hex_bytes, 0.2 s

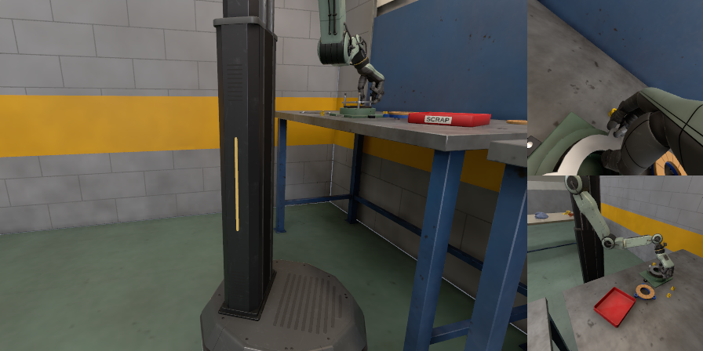R 491 9 1421, -2 100 1, 96 2 28, 34, tips 19 29 148, 32 82 149, 8 84 149, -13 52 67. Base. Camera 942, 0 26 97, 100 -1 0

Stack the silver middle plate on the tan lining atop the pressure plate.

8038007538057F8801D38800800800800800800800800800800800800800800800
